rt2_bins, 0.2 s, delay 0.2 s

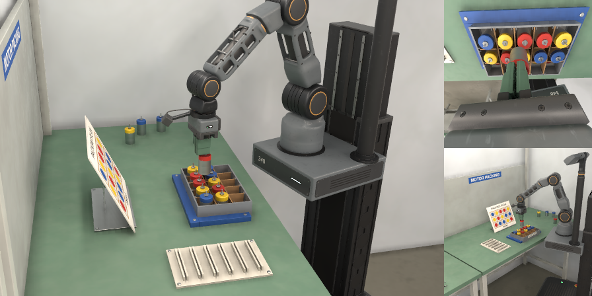R 455 24 169, 0 -1 -100, -16 -99 1, 2. Base. Camera 1177 1202 770, -51 -76 -40, -84 54 3

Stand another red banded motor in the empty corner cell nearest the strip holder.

0 113 157 120 127 127 117 254 128 128 128
